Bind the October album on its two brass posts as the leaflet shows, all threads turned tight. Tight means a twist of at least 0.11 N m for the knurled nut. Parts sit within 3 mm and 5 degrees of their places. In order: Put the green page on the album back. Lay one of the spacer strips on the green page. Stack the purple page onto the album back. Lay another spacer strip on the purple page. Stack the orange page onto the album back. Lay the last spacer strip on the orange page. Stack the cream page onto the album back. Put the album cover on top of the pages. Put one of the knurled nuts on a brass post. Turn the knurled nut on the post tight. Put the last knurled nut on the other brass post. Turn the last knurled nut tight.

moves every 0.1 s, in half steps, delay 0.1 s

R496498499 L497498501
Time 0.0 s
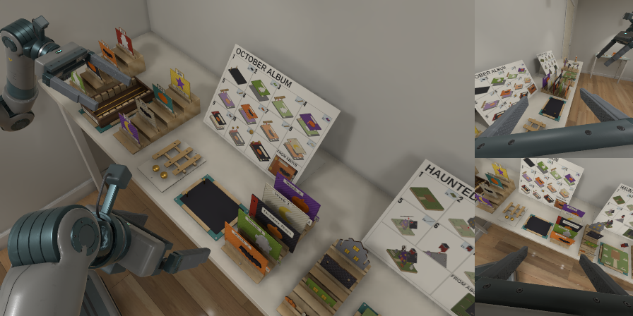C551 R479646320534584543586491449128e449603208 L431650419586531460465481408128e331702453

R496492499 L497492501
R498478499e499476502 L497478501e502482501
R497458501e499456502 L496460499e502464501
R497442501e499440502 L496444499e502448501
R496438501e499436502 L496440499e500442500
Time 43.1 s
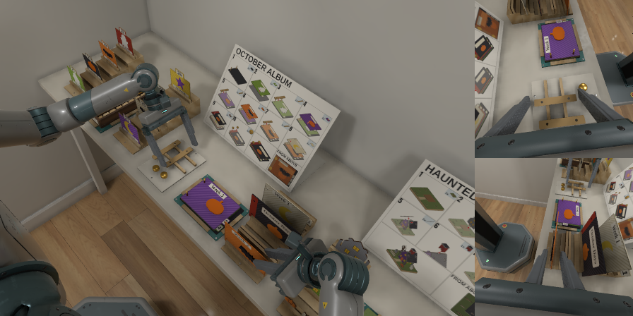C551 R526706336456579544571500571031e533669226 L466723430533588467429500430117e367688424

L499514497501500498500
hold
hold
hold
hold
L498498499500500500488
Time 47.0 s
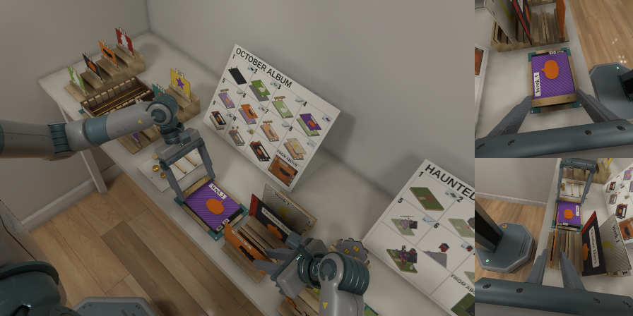C551 R526706336456579544571500571031e533668226 L482723399533588467429500430109e380694416

hold
hold
L496500499
hold
hold
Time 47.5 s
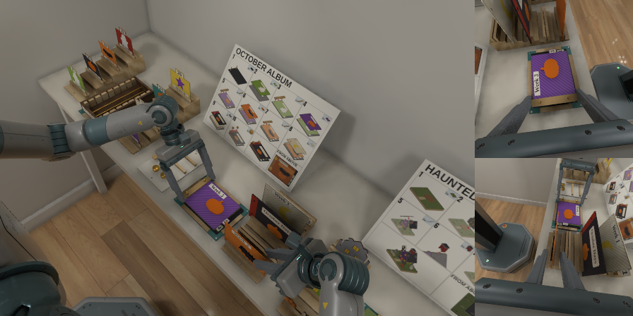C551 R526706336456579544571500571031e533668226 L482725399533588467429500430109e380694416

R497498501501500498470 L498500499500502500519
hold
hold
hold
R498496499 L496494501
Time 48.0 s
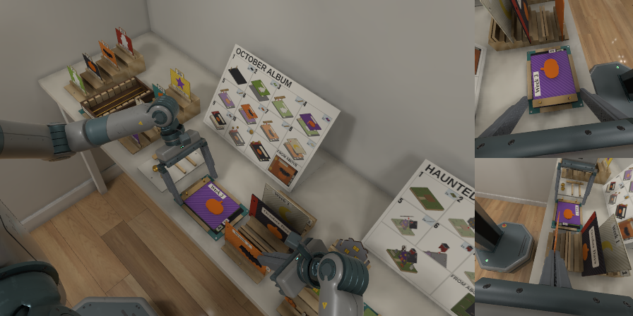C551 R526706336457579544571500570002e533668226 L482725399533588466428500430128e380694416

R498488499 L492482504
R496476501498500499500 L489464509501500498500
R491450508497502501500 L483438513502502494500
R482426517497502503500 L480416515504506489500e489480526
R470402532496504507500 L479402512505514478500e479480525
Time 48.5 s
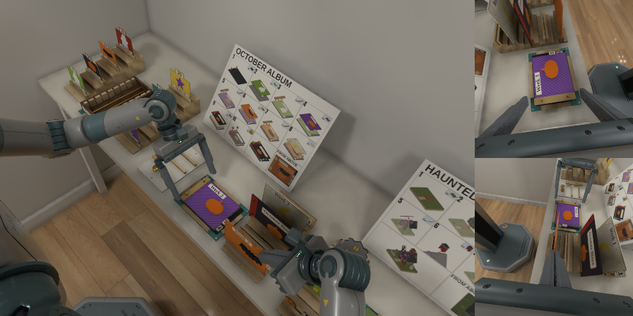C551 R526702337457579543571501570002e534667227 L480719400534588467428501431128e379693418

R458388543493504508500 L479400508508520469500e467484523
R451380553490506511500 L482402504508524463500e460486520
R447382558489508513500 L483404501509526459500e456488519
R449396559486510516500 L484404499510528457500e456488517
R453418560484514522500 L484402497510528457500e457488515
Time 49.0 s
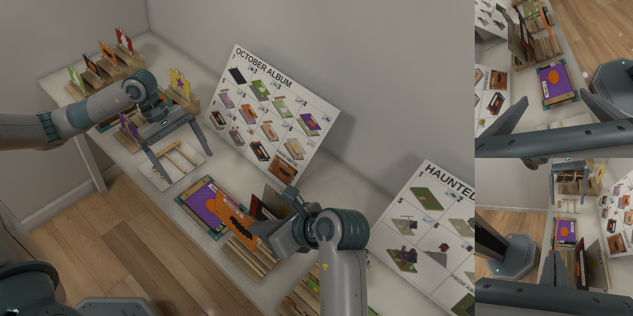C551 R519683344454579541573508568002e540664240 L477702401546582466422518440128e373689422

R457446560482518528500 L484402497510528457500e460488514
R462470559481520534500 L484402497510528457500e462488513
R464486560479522537500 L482402496510528457500e465490512
R466492558479524539500 L483402494511528455500
R468494559479526539500 L483402494510526457500
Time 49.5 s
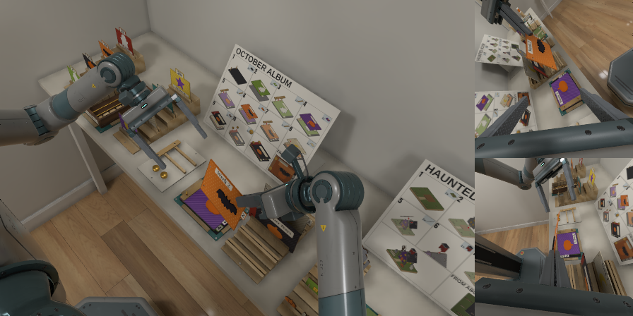C551 R510672357443573537577532555002e544664257 L474682401562568461422548459128e365687425

R468494559479526539500 L486408491510526457500
R468494559479526539500 L501428484508522463500
R468496559477524537500 L521456469507520471500
R471496556480524535500 L549496453504512480500
R477496549482520530500 L572528442
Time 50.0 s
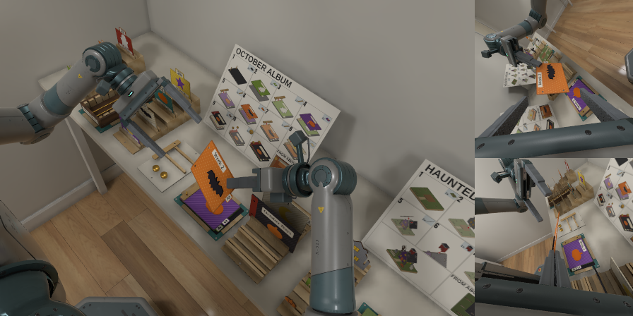C551 R504672369431562537573559535002e541668267 L474668398571554454432568474128e362686426

R482496534488516523500 L578546442e566542454
R489496522493510515500 L571548450501502498500e561536457
L552538464
L535526478
hold
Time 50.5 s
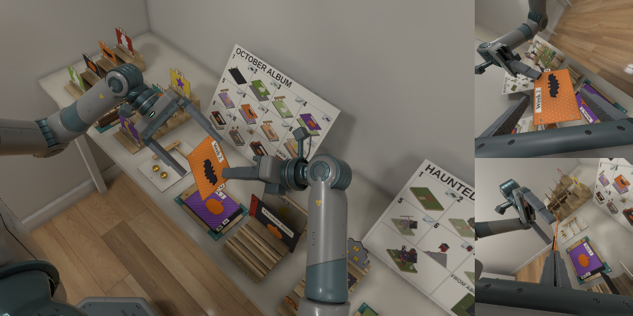C551 R502671375427556539567571524002e540670272 L488676389571552453433571477128e372693418

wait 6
L499498497
hold
hold
L498498499500500500477
hold
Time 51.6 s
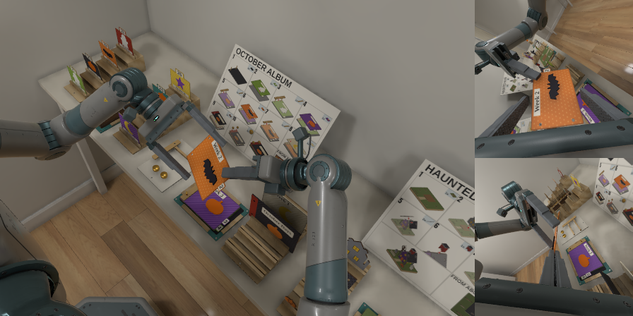C551 R502671375427556539567571524002e540670272 L490677388571552453433571476128e374694417

hold
hold
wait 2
R498498499498500499529
hold
hold
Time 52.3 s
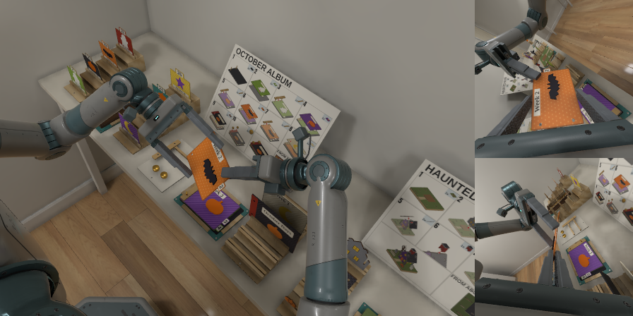C551 R502671375427556539567571524005e540670273 L490677388571552453433571476109e374694417

hold
R504494495
R514486490
R532476481503498499500 L499502497499498502500
R554470471504496495500 L498508499496496505500
R572476467509492486500 L498520499492490512500
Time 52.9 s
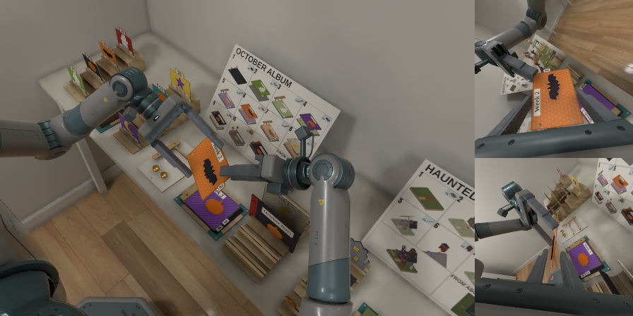C551 R504670374427556539567571524031e540669272 L490677388571552453433570476109e374694417

R585492467514488477500e517472487 L497536503487486521500
R588510468518482470500 L499550504482480528500
R589522472522478465500 L497558508481478534500
R588530474523476463500 L497564508477476537500
R590532475523476461500 L496564507477474539500
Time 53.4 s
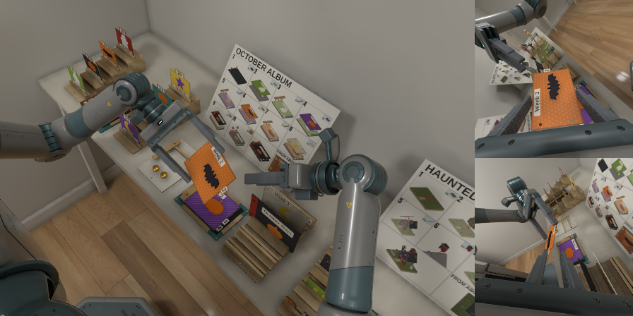C551 R520669368432562538573558536031e544664269 L490684389568557455427558464109e375695416

R590534475524476459500 L496566505477474539500
R590534475524476459500 L496564505477474539500e518510485
R590534477524476459500 L496564505477474539500e520510483
R592534478524476459500 L496564505477474539500e520510483
R587534480524476459500 L496568505477476537500e520510485
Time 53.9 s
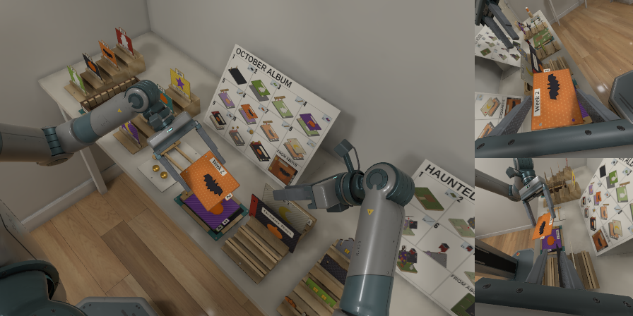C551 R537676364443572539577531556031e546660265 L490697390560567456424531444109e377696413

R582538483523478461500 L497574501478480535500e518510483
R565550488519482468500 L501580498480484529500e517512480
R544568494514486477500 L501582496484490524500e513512479
R520582502508492484500 L501570496489494515500
R502586507 L501550496
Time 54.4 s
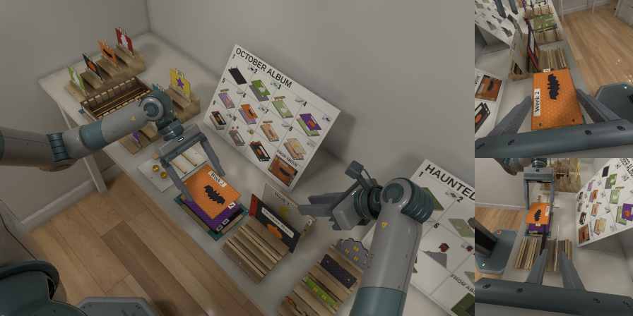C551 R552683361454578543573506568031e546660261 L490710390551572453427507432109e380699410

R494576511 L499530497
R491558508501500498500 L498514499
R492536506 L498504499500500500500
R493520502
hold
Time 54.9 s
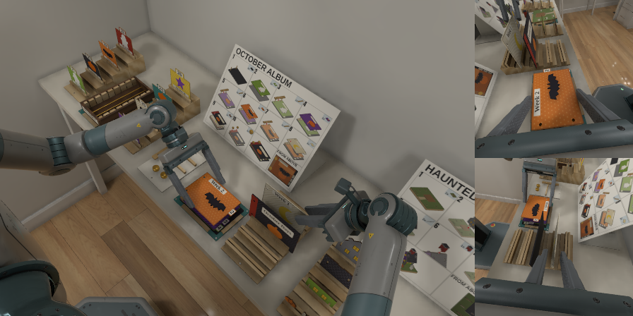C551 R553699362457579544571500570031e543665260 L490719390548573451428500430109e380700408

hold
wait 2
L497500501
L497502501
L497506501
L498510499
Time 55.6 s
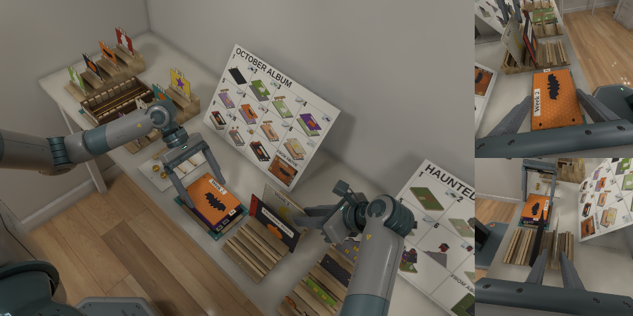C551 R553700362457579544571500570031e542666260 L490719390548573451428500430109e380700408

L498512499
L498514499
L498514499500498500500
L498514499
L498514499
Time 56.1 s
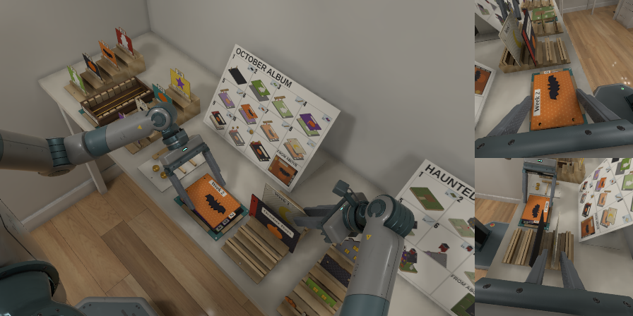C551 R553700362457579544571500570031e542666260 L490721390548573451428500430110e379700407

L498498499500500500500
hold
hold
hold
hold
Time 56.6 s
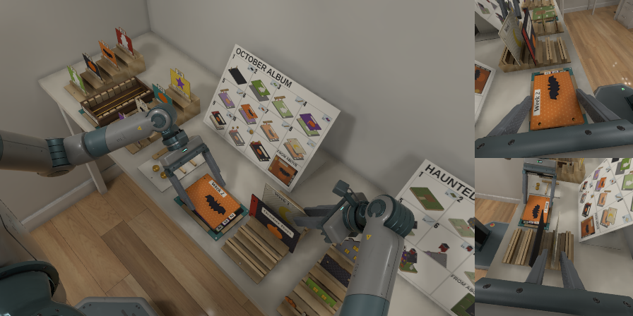C551 R553700362457579544571500570031e542666260 L490722390548573451429500430109e379701407

hold
L496494499
L498490499
L496482501496500494500
L496478501490500491500
L496478499485502487500
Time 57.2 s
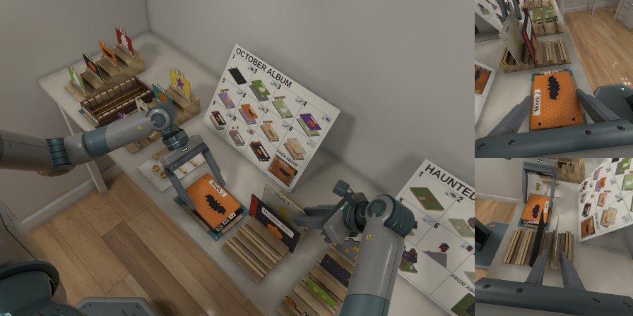C551 R553700362457579544571500570031e542666260 L490721390548573451429500430109e379700407

L496482499484502484500
L496490499487502487500
L496496499490500491500
L498498499
hold
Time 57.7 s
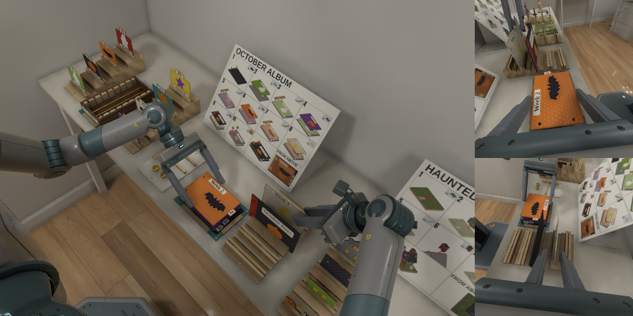C551 R553700362457579544571500570031e542666260 L490718390553564445428500431109e376702406

hold
hold
hold
L498502499
L498504499
L498506499
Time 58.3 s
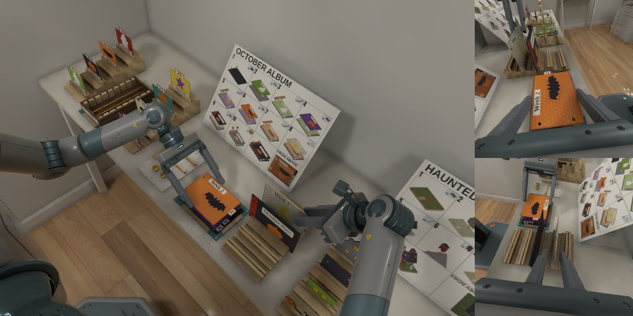C551 R553700362457579544571500570031e542666260 L490718390554563444428500430109e375702406

L498508499
L498510499
L498512499
L498512499
L498512499
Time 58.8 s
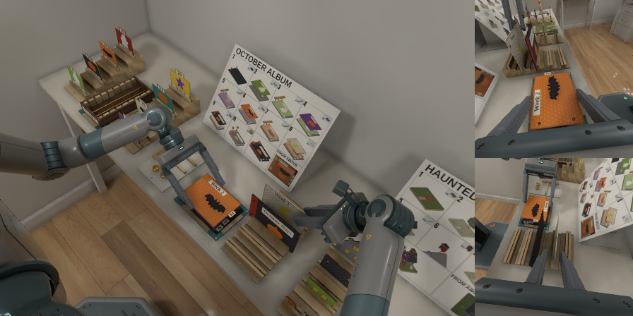C551 R553700362457579544571500570031e542666260 L490721390554563444428500430110e375702405

L498512499
L498512499
L498498499
hold
hold
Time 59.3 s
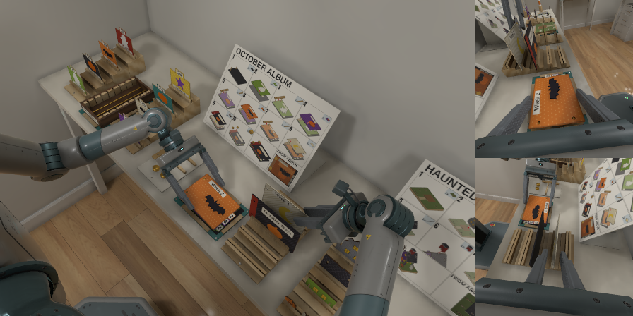C551 R552700362457579544571500570031e542666260 L490722390554563444428500430110e374703405

L498496499
hold
hold
L498492499
L498486499499500497500
L498478499492500491500
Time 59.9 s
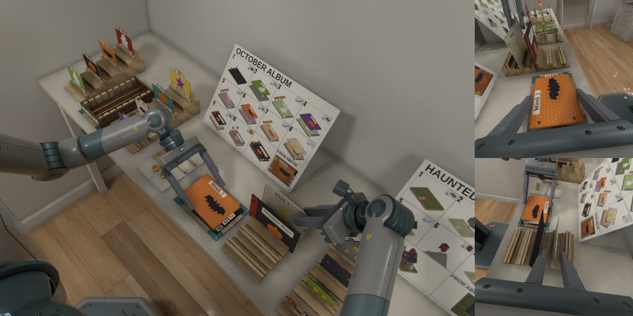C551 R553700362457579544571500570031e542666260 L490722390554563444428500430109e375703405

L497474501486498485500
L497480501486498485500
L497488501489498490500
hold
L498498499497500497500
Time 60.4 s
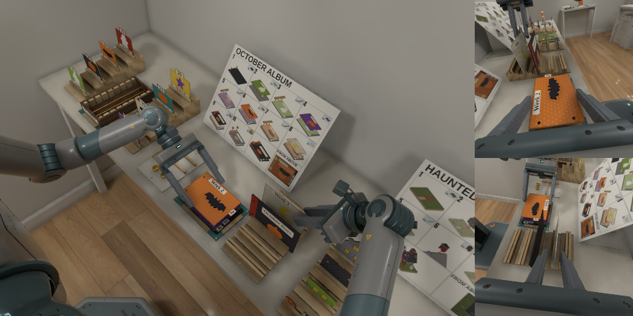C551 R553700362457579544571500570031e542666260 L490718390559555441429500430109e373704404

hold
hold
hold
hold
L498502499
L498504499
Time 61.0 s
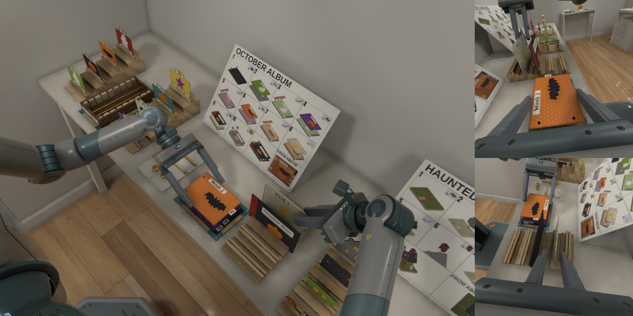C551 R553700362457579544571500570031e542666260 L490718390559554440429500430109e372704403

L498506499
L498508499
L498510499
L498512499
L498512499
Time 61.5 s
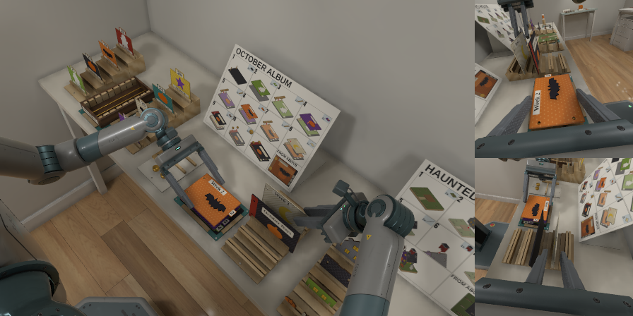C551 R553700362457579544571500570031e542666260 L490720390559554440429500430109e372704403

L498512499
L498512499
L498512499
L498510499
L498508499
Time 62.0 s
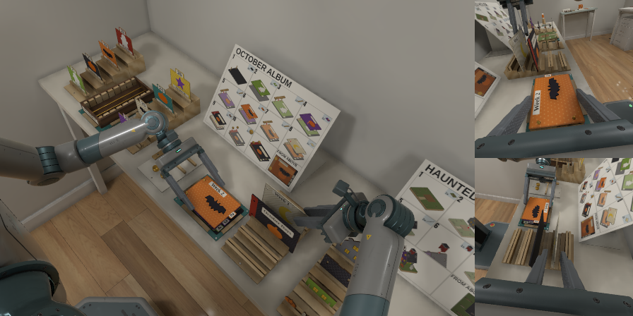C551 R553700362457579544571500570031e542666260 L490723390559554440429500430109e372704402

L498506499
hold
hold
hold
L498500499500500500512
hold
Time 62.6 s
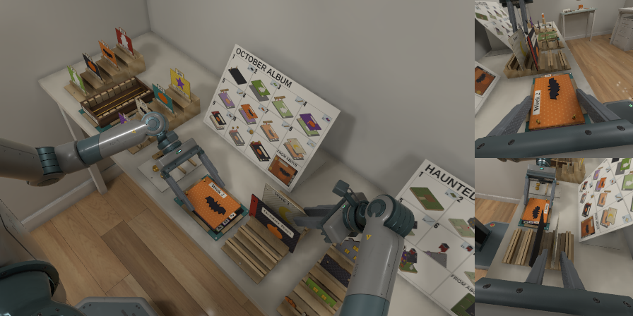C551 R553700362457579544571500570031e542666260 L490724390559553440429500430109e372705402

hold
hold
L496490501
L496476501502500501500
L491462508505500504500
L483450520510500509500e507480530
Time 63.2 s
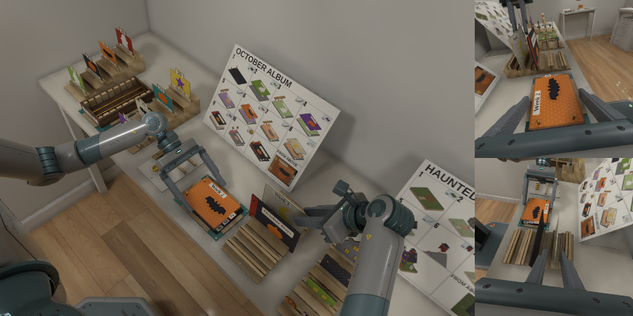C551 R553700362457579544571500570031e542666260 L490723390559554440429500430121e372705402

L468454540516500516500
L453466560522500522500
L441482575529500528500
L436492584534500532500
L433494589535500535500e496446570
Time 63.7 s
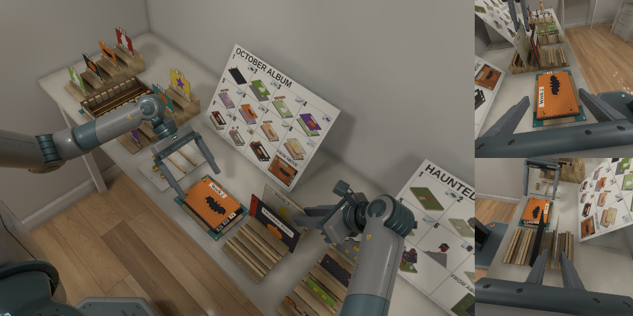C551 R553700362457579544571500570031e542666260 L484716398553566447429500430121e371699411

L430496591535500535500
L428496590535500535500
L428496590535500535500
L428496592537500535500
L428498592537500535500e491422571
